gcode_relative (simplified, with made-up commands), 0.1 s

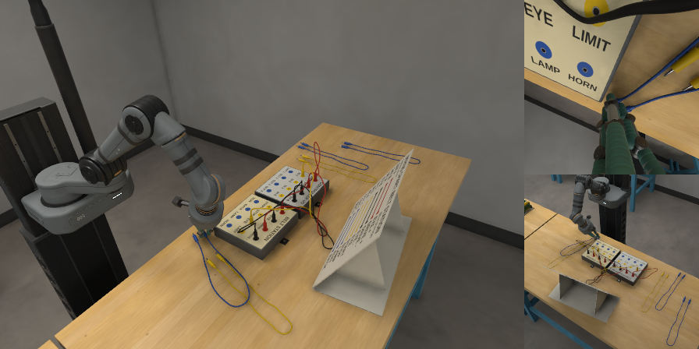R 428 220 26, -42 21 -88, 80 -38 -47, 14. Base. Camera 1137 -337 832, -52 64 -56, 80 60 -5

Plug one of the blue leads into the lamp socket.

G91 G1 X-1.7 Y1.8 Z12.6 A0.0 B0.0 C0.0 S0.0
